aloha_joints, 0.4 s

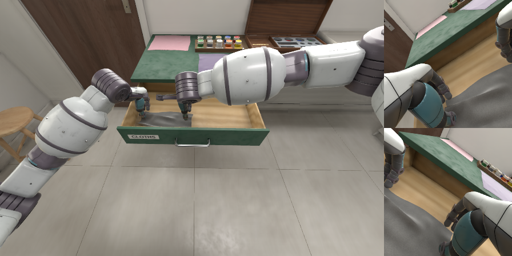R joints 127 27 -108 110 -134 73 -85, 738 38 725, -1 -1 -100, 100 0 -1, 36, tips 22 28 153, 30 85 155, 6 85 155. L joints 66 42 -29 115 32 -86 38, 744 242 725, -1 0 -100, -100 0 1, 30, tips 22 -33 153, 30 -84 155, 6 -84 154. Torso joints 281. Base. Camera 253 1 1223, 62 1 -79, 2 -100 0
[1.149, 0.731, -0.508, 2.016, 0.551, -1.508, 0.668, 0.25, 0.022, -0.033, 0.153, 0.030, -0.084, 0.155, 0.006, -0.084, 0.154, 2.212, 0.466, -1.890, 1.911, -2.337, 1.270, -1.479, 0.30, 0.022, 0.028, 0.153, 0.030, 0.085, 0.155, 0.006, 0.085, 0.155, 0.281, 0.000, 0.000, 0.000]

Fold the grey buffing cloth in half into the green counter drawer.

[1.144, 0.716, -0.520, 1.990, 0.531, -1.484, 0.663, 0.15, 0.023, -0.047, 0.149, 0.030, -0.073, 0.152, 0.006, -0.079, 0.153, 2.194, 0.464, -1.898, 1.892, -2.357, 1.253, -1.480, 0.27, 0.022, 0.031, 0.153, 0.030, 0.084, 0.155, 0.006, 0.085, 0.154, 0.281, 0.000, 0.000, 0.000]
